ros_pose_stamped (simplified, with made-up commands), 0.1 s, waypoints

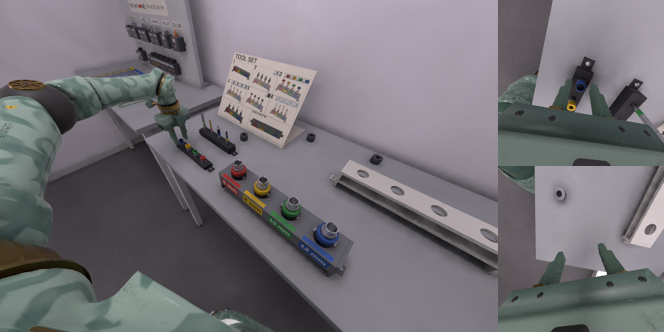R 312 -400 1053, 0 -1 -100, 99 11 0, 62. L 564 500 906, 0 1 -100, 98 -19 0, 34. Base. Head 23 46. Camera 167 31 1311, 64 27 -72, 39 -92 0
right_pose: {position: {x: 0.3124, y: -0.4000, z: 1.0530}, orientation: {x: 0.668, y: 0.744, z: -0.002, w: 0.003}}
right_gripper: {position: 0.0624}
left_pose: {position: {x: 0.5636, y: 0.4997, z: 0.9064}, orientation: {x: -0.770, y: -0.638, z: -0.001, w: 0.002}}
left_gripper: {position: 0.0344}
base: {forward: 0.0000, left: 0.0000, turn_left: 0.000}
head: {pan: 0.400, tilt: 0.799}

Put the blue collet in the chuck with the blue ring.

right_pose: {position: {x: 0.3126, y: -0.3998, z: 1.0524}, orientation: {x: 0.668, y: 0.744, z: -0.002, w: 0.003}}
left_pose: {position: {x: 0.5634, y: 0.4997, z: 0.9076}, orientation: {x: -0.769, y: -0.639, z: 0.001, w: -0.002}}
left_gripper: {position: 0.0000}
base: {forward: -0.0003, left: -0.0001, turn_left: -0.001}
head: {pan: 0.387, tilt: 0.799}
